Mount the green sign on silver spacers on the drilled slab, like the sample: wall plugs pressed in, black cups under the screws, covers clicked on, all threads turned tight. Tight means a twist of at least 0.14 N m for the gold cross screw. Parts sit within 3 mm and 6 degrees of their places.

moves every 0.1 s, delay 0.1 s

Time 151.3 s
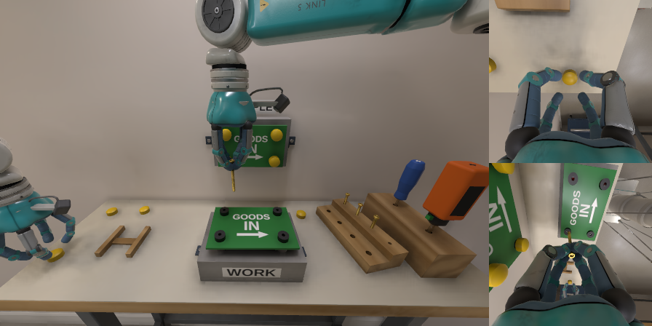C525 R494533320501600499437500422000t500495623i506500623m500509624r493500623e562474295 L393577310500600500570500429040t500527623i527500623m500473623r473500623e363485257 E500525

R490514501501506500500i490501494r508501495
R496517500500505500500i490501494r508501495
R499514500i490501494r508501495
R500507500i490501495r509501496
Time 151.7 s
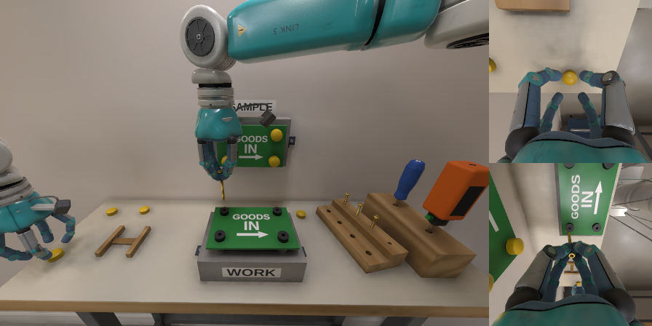C525 R488540321501600499428500431000t500495623i506500623m500509624r493500623e555477294 L393576310500600500570500429040t500527623i527500623m500473623r473500623e362485257 E500525

R500504499i490501495r509501496
R500503498i490502495r509502496
Rt500506496i490502494r509502495
Ri490502495r509502495
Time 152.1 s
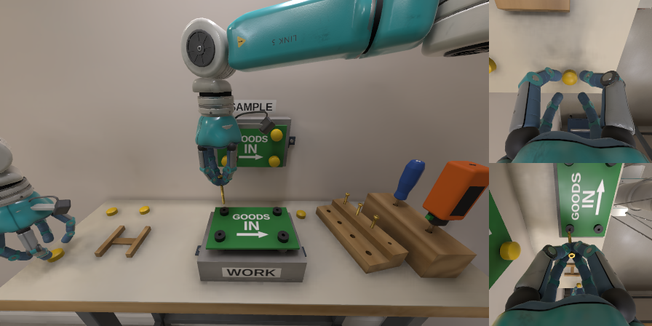C525 R488542321501600499428500430000t500495623i506500624m500509624r493500623e554479294 L393576310500600500570500429040t500527623i527500623m500473623r473500623e363485257 E500525

Ri490502495r509502495
Rt500506497i490502495r509502495
Ri490502494r508502495
Ri490502494r509502495
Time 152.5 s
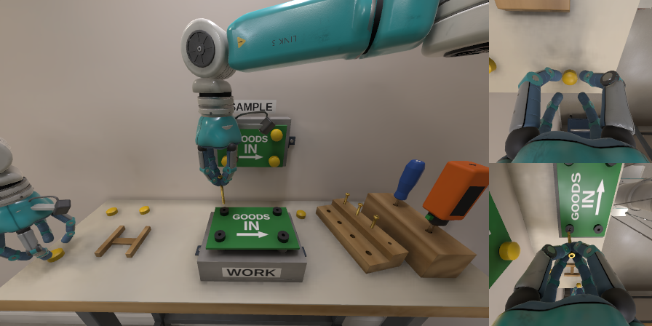C525 R488542321501600499428500430000t500495623i506500624m500509624r493500623e555479294 L393576310500600500570500429040t500527623i527500623m500473623r473500623e363485257 E500525

Ri490502494r508502495
Ri490502494r509502495
R500499500i490502494r509502495
R501501500499500501500i490502495r509502495
R501504500498500501500i490502495r509502495
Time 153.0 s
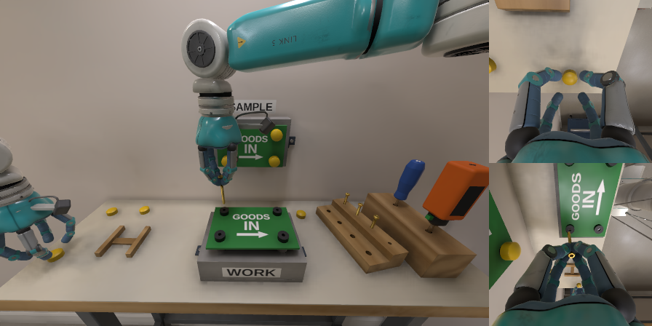C525 R488542321501600499428500430000t500495623i506500624m500509624r493500623e554479294 L393576310500600500570500429040t500527623i527500623m500473623r473500623e363485257 E500525

R502504500497500501500i490502495r509502495
R501504500497500502500i490502494r508502495
R501504500498500502500i490502494r508502495
R501504500498500501500i490502494r508502495
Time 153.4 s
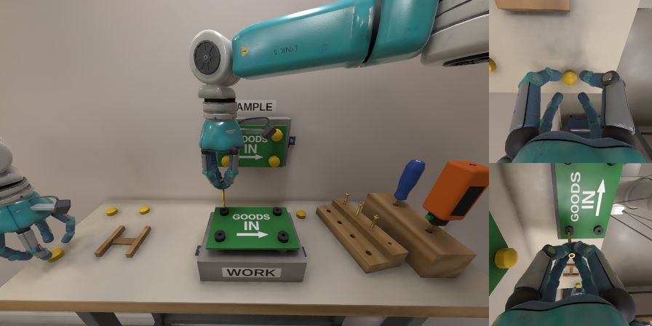C525 R489545322498600495428495431000t500495623i506500624m500509624r493500623e555481294 L393576310500600500570500429040t500527623i527500623m500473623r473500623e363485257 E500525

R500504500i490502494m501487492r509502495
R500504499i490502494m501487492r509502495
R500504499i490502494r509502495
R500504499i490502494m501487493r509502495
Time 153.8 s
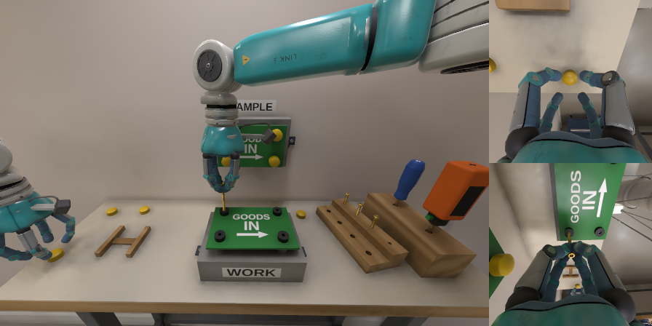C525 R489547322498600493428493430000t500495623i506500623m500508623r493500623e555483293 L393577310500600500570500429040t500527623i527500623m500473623r473500623e363485257 E500525

R500505499i490502494m501487493r509502495
R500505499i490502495m501487493r509502496
R500504499i490502495m501487493r508502496
R501504499i490502495m501487493r509502495
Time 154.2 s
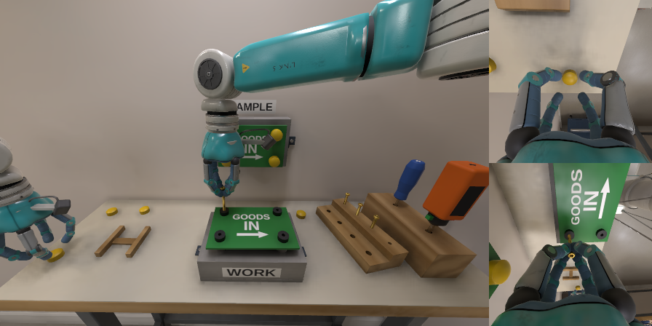C525 R489549322498600493428494431000t500495623i506500623m500508623r493500623e554484293 L393576310500600500570500429040t500527623i527500623m500473623r473500623e363485257 E500525

R500504499i490502494m501487493r509502495
R500504500i490502494r509502495
R500504500i490502494r508502495
R500504499i490502494r508502495
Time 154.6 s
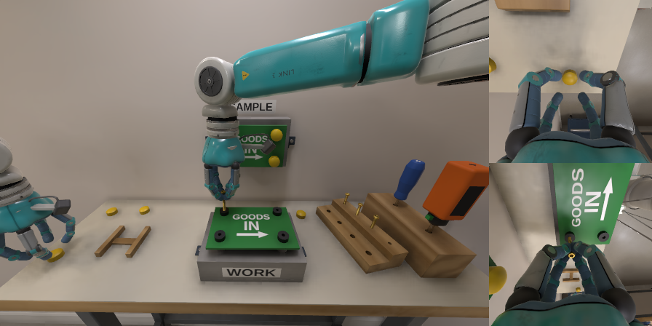C525 R489552322498600493428494431000t500495623i506500623m500508624r493500623e554485293 L393576310500600500570500429040t500527623i527500623m500473623r473500623e363485257 E500525

R500504500i490502494m501486492r508502495
R499502502i490502494m501486492r509502495
R498500502i490502494m501486492r509502495
R498499499i490502494m501486492r509502495
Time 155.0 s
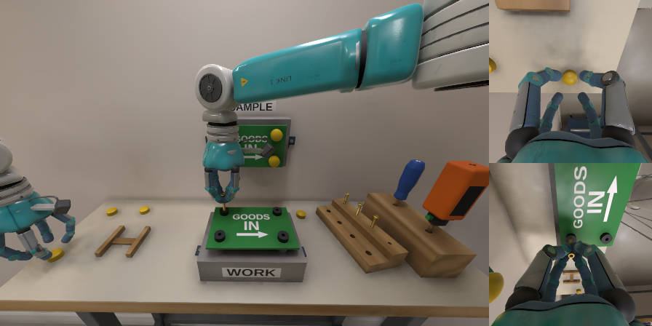C525 R489554322498600493428494430000t500495623i506500623m500508624r493500623e553487292 L393576310500600500570500429040t500527623i527500623m500473623r473500623e362485257 E500525

R497499496i490502494m501486492r509502495
R499499495i490502495m501486492r509502495
R502499494i490502495m501486492r509502495
R504499495i490502495m501486492r509502495
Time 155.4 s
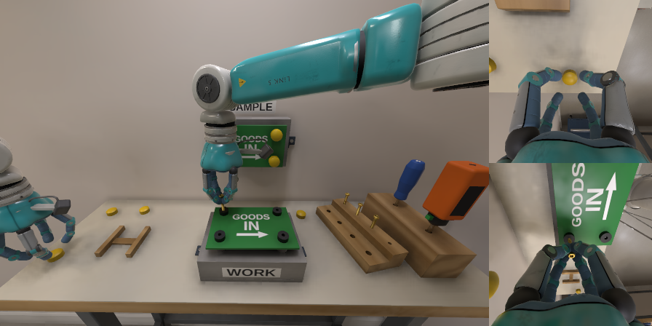C525 R488554321498600493428494430000t500495623i506500623m500508624r493500623e553487292 L393576310500600500570500429040t500527623i527500623m500473623r473500623e363485257 E500525

R505499498i490502494r508502495
R505499501i490502494r508502495
R503499502i490502494m501486492r508502495
R501499504i490502494m501486492r508502496
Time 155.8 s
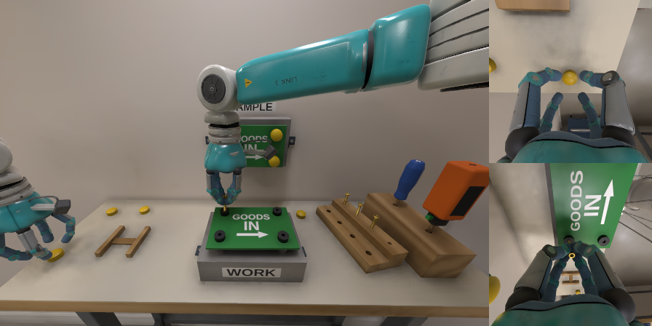C525 R490554321498600493428494430000t500495623i506500623m500508624r493500622e555487293 L393576310500600500570500429040t500527623i527500623m500473623r473500623e363485257 E500525

R499499504i490502495m501487493r508502496
R497499500i490502495m501487493r508502496
R497500497t500506497i490502495r508502496
R499502497i490502494m501486492r509502496
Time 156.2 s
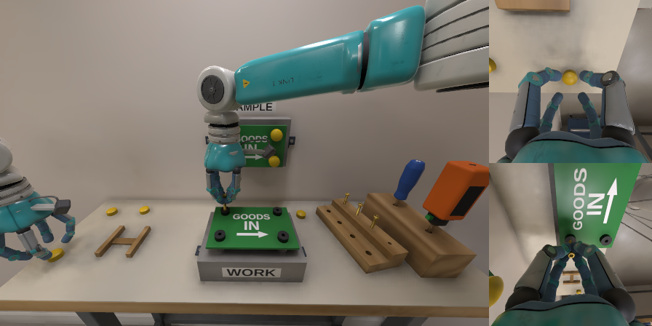C525 R489555322498600493428493430000t500495623i506500624m500508624r493500623e554487292 L393576310500600500570500429040t500527623i527500623m500473623r473500623e363485257 E500525

R500504498i490502494m501486492r509502495
R500504499i489502494m501486492r509502495
R500504499i489502494m501486492r509502495
R500504499i489502494m501486492r509502495
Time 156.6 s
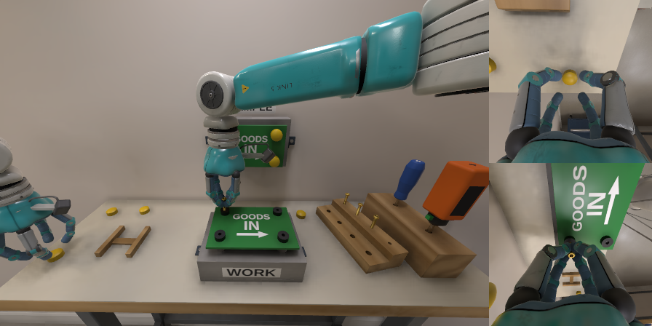C525 R489557322498600493428494430000t500495624i506500624m500508623r493500623e553488292 L393576310500600500570500429040t500527623i527500623m500473623r473500623e363485257 E500525

R500504499i489502494m501486492r509502495
R500504499i489502494m501486492r509502495
R500504499i489502494m501486492r509502495
Ri489502494m501486492r509502495
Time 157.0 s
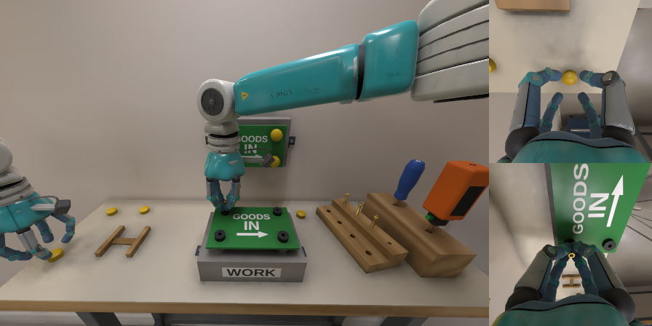C525 R489559322498600493428493431000t500495624i506500623m500508623r493500623e553489292 L393576310500600500570500429040t500527623i527500623m500473623r473500623e363485257 E500525

R500499499i490502494r509502495
Rt500508496i488502493m501485491r511502494
Rt500508495i489500493m501487493r509503495
Rt500505497i493500496m500492496r506502497
R500498499t500501500i499500500m500499500r501500500
Rt500498500i501500500m500501500r499500500
Rt500497500i503500500m500502500r497500500
R500498499t500496499i504500499m500503499r496500499
Rt500493500i507500500m500506499r494500500
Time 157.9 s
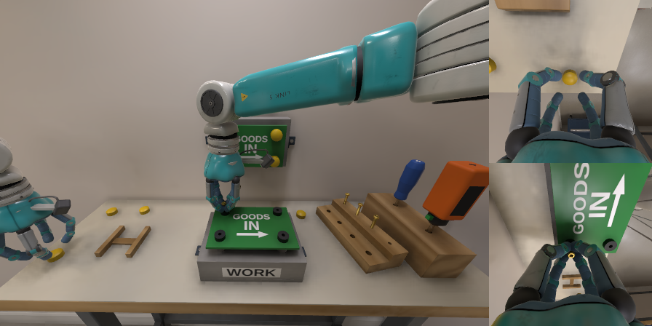C525 R489559322498600493428494431004t500493624i507500624m500510624r491500623e553489292 L393576310500600500570500429040t500527623i527500623m500473623r473500623e362485257 E500525

Rt500489500i511500500m500510500r490500500
Rt500491500i509500500m500507500r493500500
R500495499
R500487499
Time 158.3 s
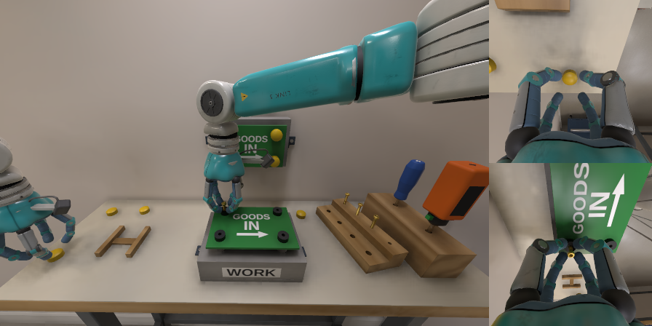C525 R489559322498600493428494431022t500483624i516500623m500518623r483500623e553489292 L393576310500600500570500429040t500527623i527500623m500473623r473500623e362485257 E500525

R502480499500499500500
R504478499500496500500
R510480499500492500500t500501500i499500500m500499500r501500501
R518483498500490500500
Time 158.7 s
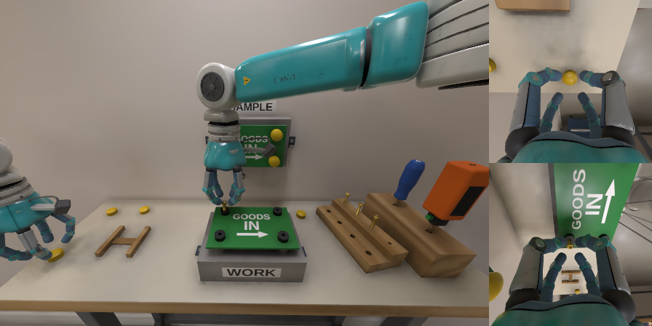C525 R490553322498600493429494430025t500481623i519500623m500519623r482500623e555486293 L393576310500600500570500429040t500527623i527500623m500473623r473500623e363485257 E500525

R527488498501488500500r501500500
R536493498501485500500
R542497498500483500500
R544500498500482500500
